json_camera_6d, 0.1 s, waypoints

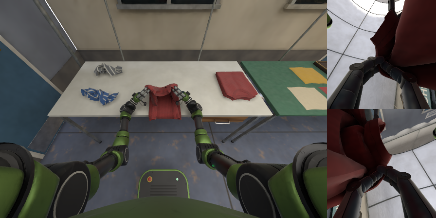R 73 -142 744, -70 -43 -58, 18 67 -72, 0, tips 0 -6 145, 12 -2 145, -12 7 147. L -110 -134 739, 69 -44 -57, 17 -67 72, 0, tips 0 6 145, 12 -3 146, -12 -6 147. Base. Head 0 55. Camera 1518, 0 -57 -82
{"right": {"position": [0.073, -0.142, 0.744], "rotation": [-0.694, 0.604, 0.393, 0.180, 0.673, -0.717], "gripper": 0.000, "thumb": [0.000, -0.006, 0.145], "index": [0.012, -0.002, 0.145], "middle": [-0.012, 0.007, 0.147]}, "left": {"position": [-0.110, -0.134, 0.739], "rotation": [0.701, 0.595, 0.393, 0.168, -0.673, 0.720], "gripper": 0.000, "thumb": [0.000, 0.006, 0.145], "index": [0.012, -0.003, 0.146], "middle": [-0.012, -0.006, 0.147]}, "base": [0.000, 0.000, 0.000], "head": [0.000, 0.960]}

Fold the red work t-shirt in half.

{"right": {"position": [0.066, -0.142, 0.744], "rotation": [-0.693, 0.606, 0.390, 0.179, 0.669, -0.722], "gripper": 0.000, "thumb": [0.000, 0.010, 0.137], "index": [0.012, -0.010, 0.141], "middle": [-0.012, -0.007, 0.141]}, "left": {"position": [-0.110, -0.134, 0.738], "rotation": [0.701, 0.597, 0.390, 0.169, -0.670, 0.723], "gripper": 0.000, "thumb": [0.000, -0.025, 0.124], "index": [0.012, 0.021, 0.131], "middle": [-0.012, 0.021, 0.131]}, "base": [0.000, 0.000, 0.000], "head": [-0.001, 0.957]}
